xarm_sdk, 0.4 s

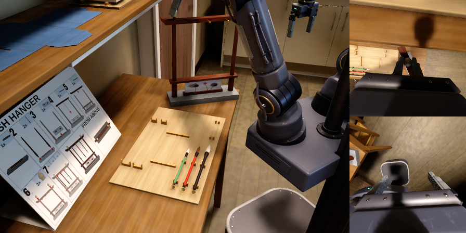R 369 -249 1039, 0 0 -100, 0 -100 0, 110. L 495 310 1182, 27 25 -93, 68 -73 0, 22. Base. Camera -481 884 1498, 71 -42 -57, -51 -86 -1
right.set_servo_cartesian([369.4, -248.6, 1039.0, -180.0, 0.1, 0.0])
right.set_gripper_position(850)
left.set_servo_cartesian([495.2, 310.0, 1182.1, -179.9, -21.9, 42.9])
left.set_gripper_position(169)
base.move(0.0, 0.0, 0.0)

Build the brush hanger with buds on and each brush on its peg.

right.set_servo_cartesian([368.8, -248.9, 1039.2, -180.0, 0.1, 0.0])
left.set_servo_cartesian([494.4, 309.6, 1174.9, -180.0, -22.0, 42.9])
left.set_gripper_position(2)
